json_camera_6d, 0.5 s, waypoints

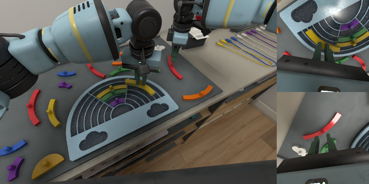R 154 -155 553, -1 61 79, -20 78 -60, 24. L 9 -39 456, 0 60 80, -98 -15 11, 11. Base. Head -5 53. Camera 421, 0 -61 -79
{"right": {"position": [0.154, -0.155, 0.553], "rotation": [0.980, 0.163, -0.115, -0.200, 0.777, -0.597], "gripper": 0.024}, "left": {"position": [0.009, -0.039, 0.456], "rotation": [-0.184, 0.783, -0.594, -0.983, -0.148, 0.110], "gripper": 0.011}, "base": [0.000, 0.000, 0.000], "head": [-0.086, 0.919]}

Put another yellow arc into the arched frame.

{"right": {"position": [0.157, -0.155, 0.556], "rotation": [0.981, 0.155, -0.119, -0.196, 0.784, -0.589], "gripper": 0.024}, "left": {"position": [0.014, -0.038, 0.456], "rotation": [-0.224, 0.776, -0.590, -0.975, -0.175, 0.139], "gripper": 0.000}, "base": [0.000, 0.000, 0.000], "head": [-0.085, 0.919]}
